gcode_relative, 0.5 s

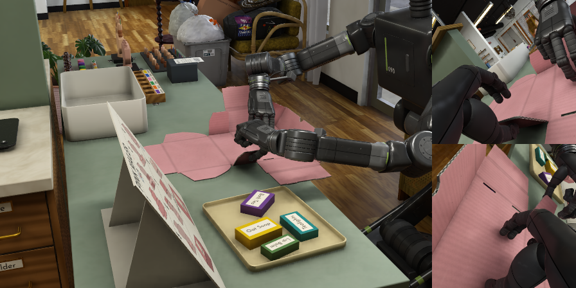R 546 3 17, 14 0 -99, 13 99 2, 70, tips 14 3 124, 24 87 125, 7 90 125, -10 40 67, -21 39 59. L 644 152 59, 24 -61 -75, -28 70 -66, 38, tips 14 -20 125, 24 -73 125, 6 -73 125, -10 -40 66, -21 -39 60. Base. Camera 1069 1411 636, -24 -89 -39, -96 27 -3

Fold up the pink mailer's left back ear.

T1 G91 G1 X0.0 Y-0.9 Z-0.4 A0.0 B0.0 C0.0 S72.1
T1 M100 (thumb) 1.2 1.3 0.9
T1 M100 (index) 0.1 2.7 0.9
T2 G91 G1 X2.2 Y-56.9 Z4.1 A8.2 B2.9 C-4.6 S35.8
T2 M100 (thumb) 0.3 -2.1 -0.7
